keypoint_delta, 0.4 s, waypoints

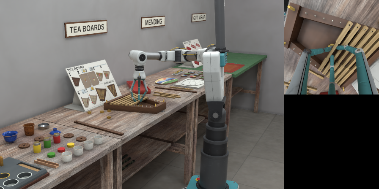R -15 638 2208, 0 100 0, -87 0 50, 27, tips 0 -10 199, 20 15 200, -20 14 200. Base. Camera 687, 0 26 97, 100 -1 0

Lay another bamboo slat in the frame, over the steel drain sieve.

R504480508504499496498500504i501501500m498503500 B500500500
